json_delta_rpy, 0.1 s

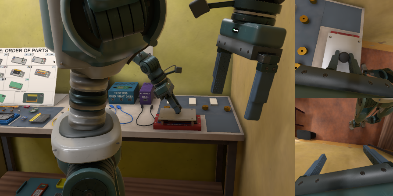R 224 -331 337, -17 2 -98, -1 100 2, 110. L 327 315 66, 49 -21 -85, -38 -92 0, 27. Base. Camera 1 -751 500, 18 93 -33, 98 -20 -3

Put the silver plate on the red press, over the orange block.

{"left": {"position": {"x": -0.3, "y": -0.5, "z": -1.5}, "grip": 0.20}}
